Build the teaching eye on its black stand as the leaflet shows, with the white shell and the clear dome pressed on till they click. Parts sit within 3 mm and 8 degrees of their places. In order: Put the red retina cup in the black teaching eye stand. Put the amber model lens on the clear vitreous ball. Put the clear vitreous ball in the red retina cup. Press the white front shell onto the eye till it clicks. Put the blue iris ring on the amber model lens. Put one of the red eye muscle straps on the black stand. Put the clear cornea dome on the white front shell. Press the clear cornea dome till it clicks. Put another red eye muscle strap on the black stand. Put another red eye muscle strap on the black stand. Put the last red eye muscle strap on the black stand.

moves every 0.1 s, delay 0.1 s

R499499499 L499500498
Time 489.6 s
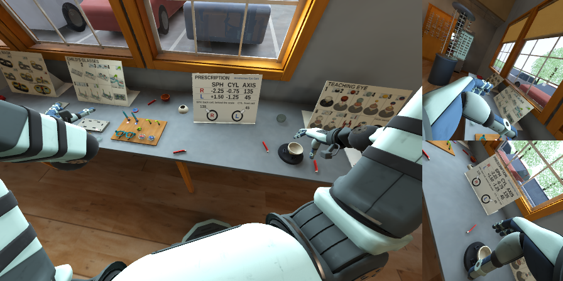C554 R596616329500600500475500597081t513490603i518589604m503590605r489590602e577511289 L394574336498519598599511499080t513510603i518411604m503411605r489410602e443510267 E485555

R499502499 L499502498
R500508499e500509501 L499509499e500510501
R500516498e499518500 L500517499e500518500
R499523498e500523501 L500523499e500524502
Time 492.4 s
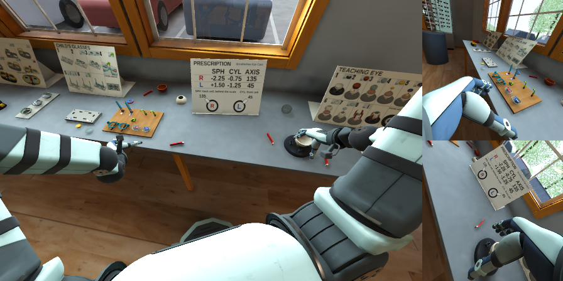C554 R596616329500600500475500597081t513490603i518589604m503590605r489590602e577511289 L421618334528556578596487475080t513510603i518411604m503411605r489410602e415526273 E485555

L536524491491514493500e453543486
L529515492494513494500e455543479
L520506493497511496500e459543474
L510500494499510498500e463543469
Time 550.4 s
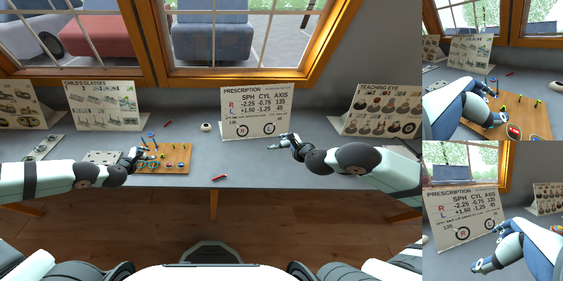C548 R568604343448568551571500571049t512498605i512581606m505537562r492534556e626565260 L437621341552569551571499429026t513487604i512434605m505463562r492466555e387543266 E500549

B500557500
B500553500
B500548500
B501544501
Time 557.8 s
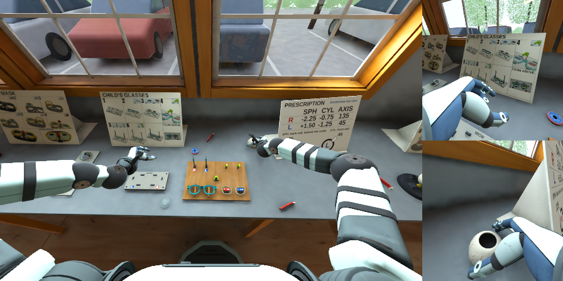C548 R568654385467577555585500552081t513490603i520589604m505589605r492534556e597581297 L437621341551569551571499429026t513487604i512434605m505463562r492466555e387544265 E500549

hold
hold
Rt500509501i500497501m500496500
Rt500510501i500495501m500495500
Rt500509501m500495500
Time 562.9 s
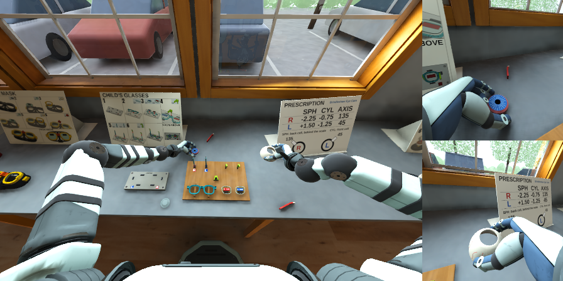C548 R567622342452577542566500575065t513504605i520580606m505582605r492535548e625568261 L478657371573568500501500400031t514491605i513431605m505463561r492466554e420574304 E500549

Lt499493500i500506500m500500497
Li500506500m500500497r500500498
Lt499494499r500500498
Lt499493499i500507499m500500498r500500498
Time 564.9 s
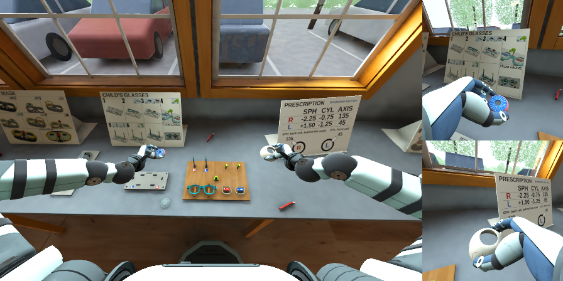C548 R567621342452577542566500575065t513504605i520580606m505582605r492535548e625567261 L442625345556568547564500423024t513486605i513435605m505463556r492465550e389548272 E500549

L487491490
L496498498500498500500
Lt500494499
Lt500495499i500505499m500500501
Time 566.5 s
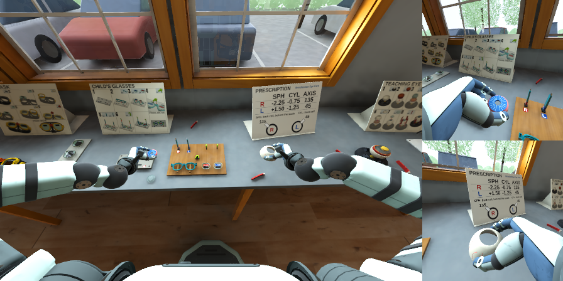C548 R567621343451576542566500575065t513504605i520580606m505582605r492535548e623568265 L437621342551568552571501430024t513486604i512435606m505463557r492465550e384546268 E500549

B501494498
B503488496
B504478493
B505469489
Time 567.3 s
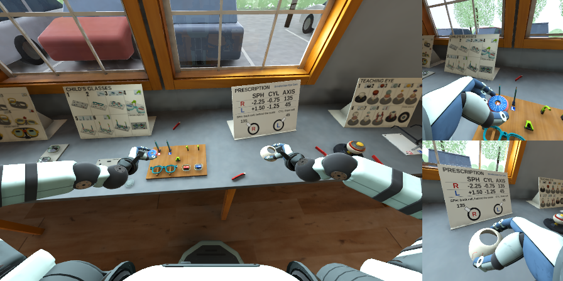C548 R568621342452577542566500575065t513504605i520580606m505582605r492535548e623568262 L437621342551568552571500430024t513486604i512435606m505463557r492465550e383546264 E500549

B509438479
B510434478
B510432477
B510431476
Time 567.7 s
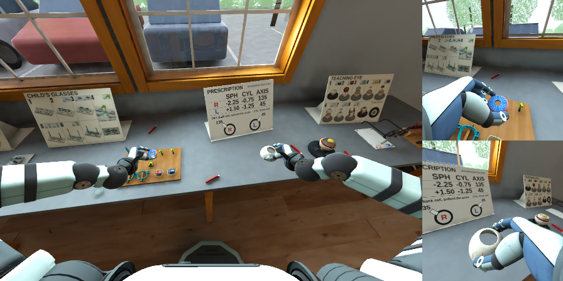C548 R568621342452577542566500575065t513504605i520580606m505582605r492535548e622567262 L437622341551568552571500430024t513486604i512435606m505463557r492465550e382546263 E500549

B510431476
B510434478
B509436478
B509439479
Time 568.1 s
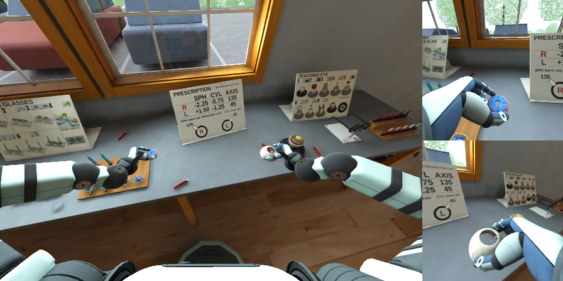C548 R567621342451577542566500575065t513504605i520580606m505582605r492535548e621567261 L437622341551568552571500430024t513486604i512435606m505463557r492465550e382546263 E500549

B509443481
B508450483
B506456485
Lt499495499i501506499 B505463487
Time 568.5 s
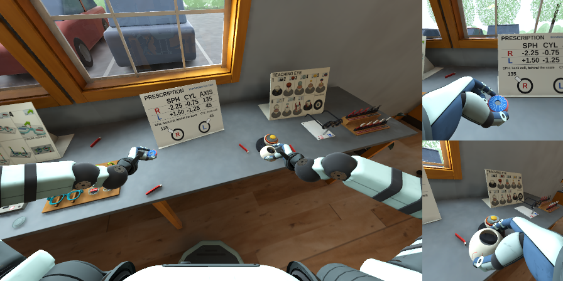C548 R567622342451577542566501575065t513504605i520580606m505582605r492535548e622567261 L437621341551569552571500430024t513486604i512435606m505463557r492465550e382546263 E500549

B505471491
B504480493
B502488496
B503495498
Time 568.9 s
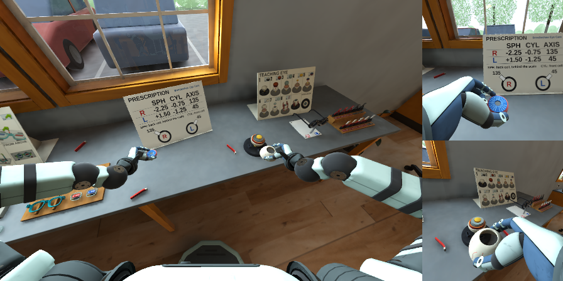C548 R567621342451577542566500575065t513504605i520580606m505582605r492535548e623567262 L436621341551568552571500430024t512487604i513436605m505463557r492465550e384546264 E500549

B511494497
B524488493
B536481490
B543477488
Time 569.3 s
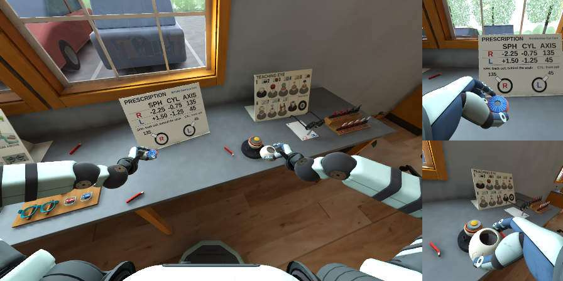C548 R568620343452577543566499575065t513504605i520580606m505582605r492535548e626568263 L438621343552568552571500430024t512487604i513436605m505463557r492465550e387546265 E500549

B542477488
B536480489
Lt501494500i500504500 B524487493
hold
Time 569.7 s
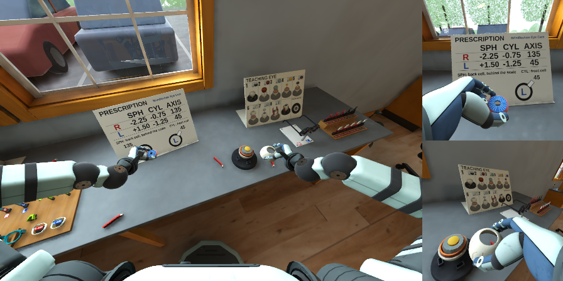C549 R567622341451577542566501575065t513504605i520580606m505582605r492535548e623567258 L437622340551569551571500430024t512487604i513436605m505463557r492465550e384546261 E500549

hold
hold
hold
hold
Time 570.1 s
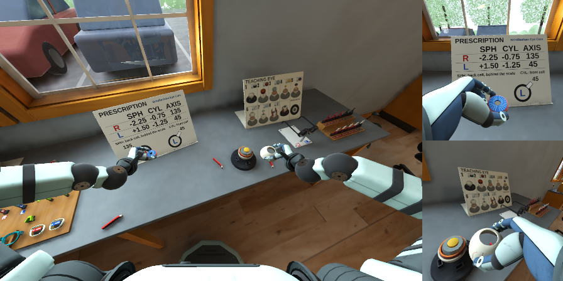C548 R568621342452577543566500575065t513504605i520580606m505582605r492535548e626568262 L437621341552568552571500430024t513486605i512435606m505463557r492465550e386546265 E500549

hold
hold
hold
hold
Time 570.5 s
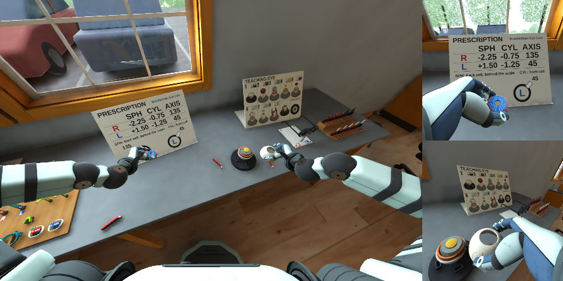C548 R567622342452577542566500575065t513504605i520580606m505582605r492535548e625567261 L437622341551568552571500430024t513486605i512435606m505463557r492465550e386546264 E500549

hold
L503500500
L521500502500503500500
L540500504500506500500
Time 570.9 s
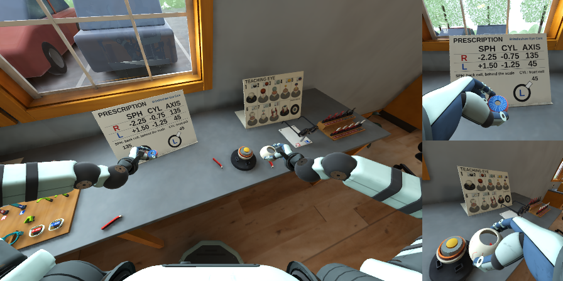C548 R568621342452577542566500575065t513504605i520580606m505582605r492535548e626567262 L438622342552568552571500429024t513486605i512435606m505463557r492465550e386546266 E500549

L550501504500506500500
L552501504500505500500
L552502504500505500500
L551503504500505500500
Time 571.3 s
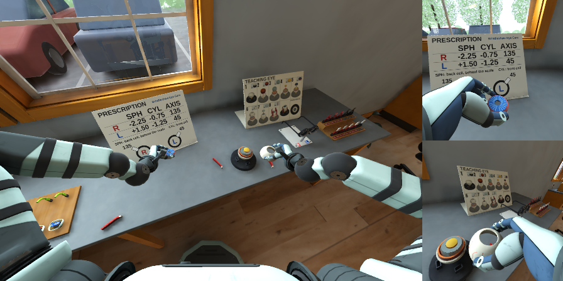C548 R567621342452577542566500575065t513504605i520580606m505582605r492535548e625567261 L459622343556569547565500424024t513486605i512435606m505463557r492465550e402539283 E500549

L550503503500504500500
L549502503500504500500
L550503504500504499500
L550503504500504499500
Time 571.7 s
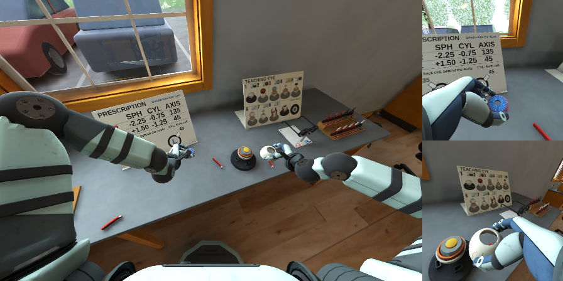C548 R567621342452577542566500575065t513504605i520580606m505582605r492535548e625567261 L480624345559569543559500419024t513486605i512435606m505463557r492465550e427536297 E500549

L550503504500504500500
L549502504501504500500
L550503503501504500500
L549503503500504500500
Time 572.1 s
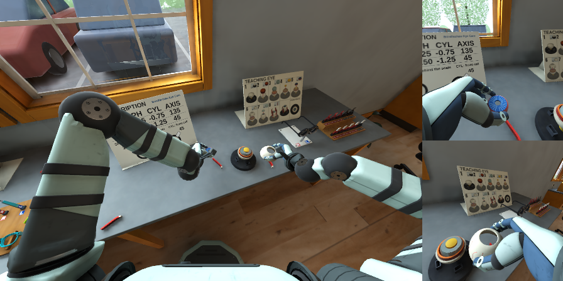C548 R567621342452577542566500575065t513504605i520580606m505582605r492535548e625567261 L502625348561568540554500416024t513486605i512435606m505463557r492465550e447539302 E500549

L549503504500504500500
L549502504500504500500
L549502504500504500500
L546502503500504499500
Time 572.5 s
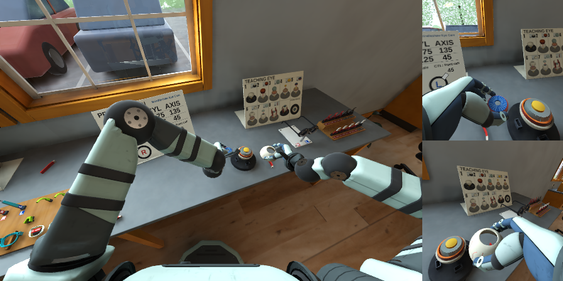C548 R567621342452577542566500575065t513504605i520580606m505582605r492535548e625567261 L523627350563569536549500413024t513486605i512435606m505463557r492465550e462544303 E500549

L528501501
L508500500
L499499499
hold
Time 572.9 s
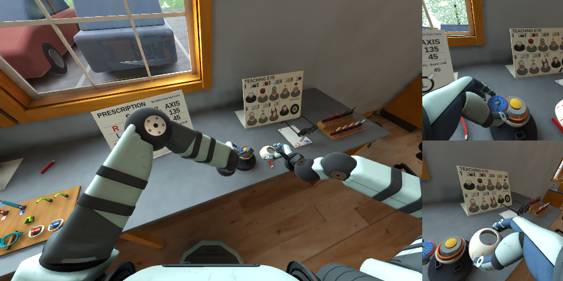C548 R567621342452577542566500575065t513504605i520580606m505582605r492535548e624567261 L534628351565568534547500412024t513486605i512435606m505463557r492465550e470547303 E500549

L501499500
L513501507e504511502
L524504513501500499500e507524505
L524509514e508529505
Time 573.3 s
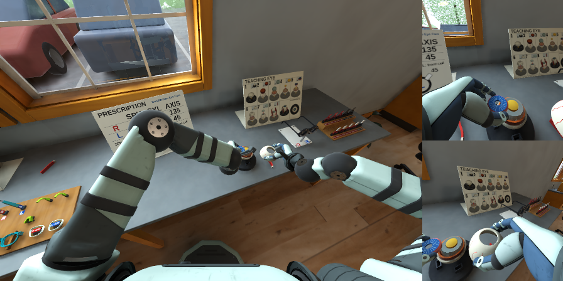C548 R567621342452577542566500575065t513504605i520580606m505582605r492535548e625567262 L538628353565568534547500412024t513486605i512435606m505463557r492465550e471549303 E500549

L518513511e506529504
L509512505e503522503
L501507500t501496500e498513502
L498503498t500499500i500501500
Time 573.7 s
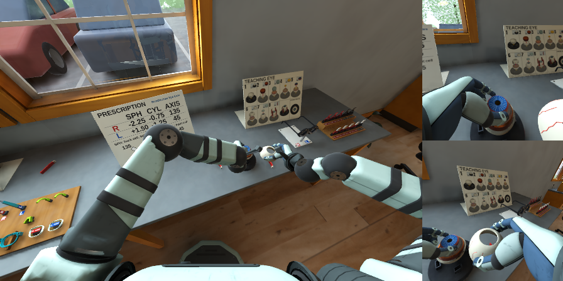C548 R567622342452577542566500575065t513504605i520580606m505582605r492535548e624567261 L544633357565568535547500412024t513486605i512435606m505463557r492465550e473560304 E500549

L499501499t499500500i500499500
Lt499500500
Lt499501500i500499500
Lt500502500i500499500
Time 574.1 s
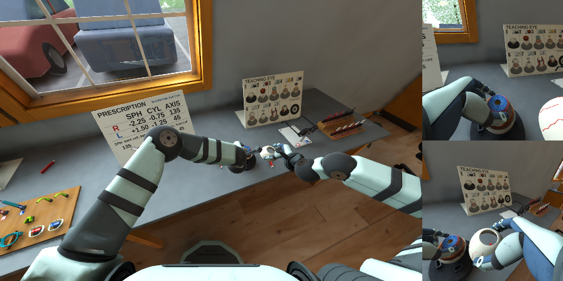C548 R567621342452577542566500575065t513504605i520580606m505582605r492535548e625567261 L544634357565567535547500412026t513487605i512433606m505463557r492465550e473562305 E500549

Lt500504500i500497500
Lt500506500i500494500m500500502r500500502
Lt500506500m500500503r500501503
Lm500500504r500501504
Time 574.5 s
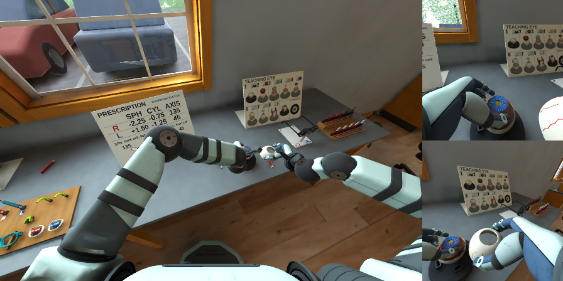C548 R567621342452577542566500575065t513504605i520580606m505582605r492535548e625567261 L544634357565567535547500412032t513492605i512429606m505464558r492465551e473562305 E500549

Lm500500503
Lm500500502r500500502
hold
Lm500500501r500500501
hold
L497497498
L492487496
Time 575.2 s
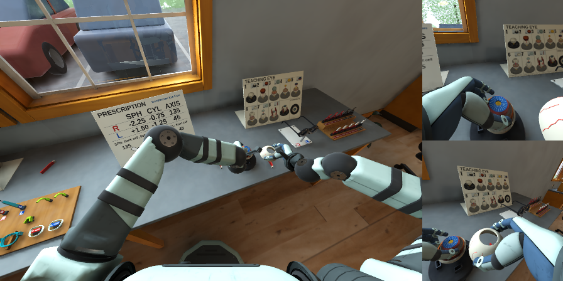C548 R567621342452577542566500575065t513504605i520580606m505582605r492535548e625567261 L544634357565567535547500412036t513495605i512427606m505464562r492466555e473562305 E500549

R496500500 L483478495500499500500
R482507508500497500500 L467480493500498500500
R470514515500494500500 L452489492500496500500
R476511512 L445495492500496500500
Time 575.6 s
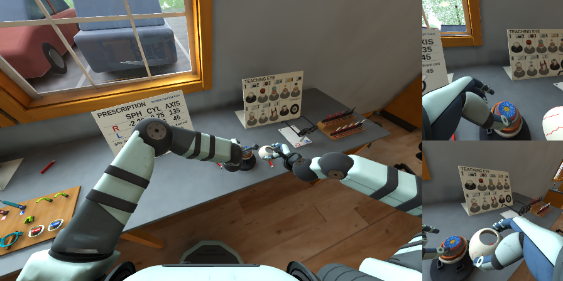C548 R564623343451577541565500576065t513504605i520580606m505582605r492535548e623567265 L537627356565567536548500412036t513495605i512427606m505464562r492466555e466556306 E500549

R490503504 L445496492499496500500
R499499499501500500500 L446496490499495500500
L446496489500495500500
L447496490500496500500i501500500
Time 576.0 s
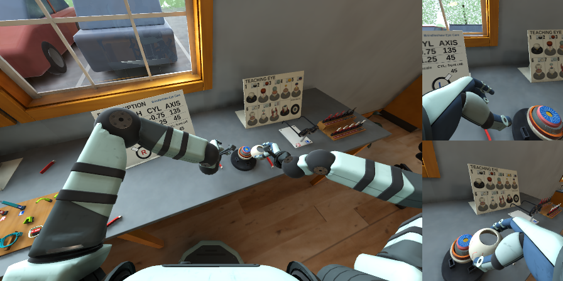C548 R559626346449577540562500579065t513504605i520580606m505582605r492535548e621567270 L514626352562568539554499416036t513495605i512427606m505464562r492466555e450550306 E500549

L444497492500496501500
L445497493500495500500e454494489
L445497491500495500500e450496485
L446496491500496500500e448497480
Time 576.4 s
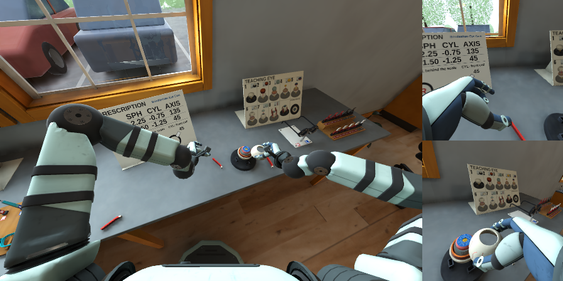C548 R559626346449576540562500579065t513504605i520580606m505582605r492535548e621568270 L491624349559568543559500419036t513495605i513427606m505464562r492466555e431546303 E500549

L445496491500496501500e445499474
L446496491499495500500e442504467
L445496491500495500500
L445496491500496500500
